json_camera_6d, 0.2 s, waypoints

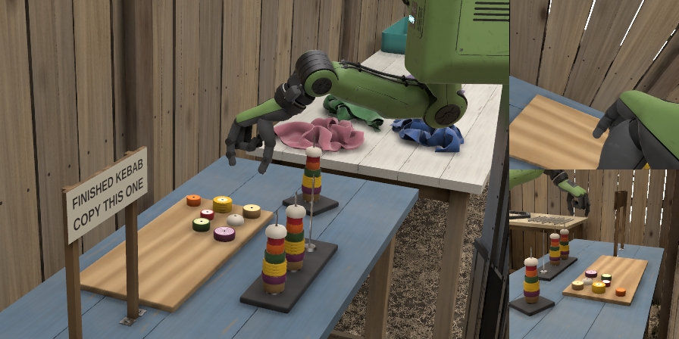R -14 -13 1642, -16 97 20, -86 -23 45, 33, tips 15 14 124, 15 79 125, 6 43 74, -10 40 66. Base. Camera 802, 3 -94 -35
{"arm": {"position": [-0.014, -0.013, 1.642], "rotation": [-0.484, 0.102, -0.869, -0.861, -0.235, 0.451], "gripper": 0.033, "thumb": [0.015, 0.014, 0.124], "index": [0.015, 0.079, 0.125], "middle": [0.006, 0.043, 0.074], "ring": [-0.010, 0.040, 0.066]}, "base": [0.000, 0.000, 0.000]}

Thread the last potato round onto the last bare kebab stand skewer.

{"arm": {"position": [-0.014, -0.013, 1.642], "rotation": [-0.483, 0.101, -0.870, -0.862, -0.233, 0.451], "gripper": 0.033, "thumb": [0.015, 0.014, 0.124], "index": [0.015, 0.079, 0.125], "middle": [0.006, 0.043, 0.073], "ring": [-0.010, 0.041, 0.065]}, "base": [0.005, 0.000, -0.028]}
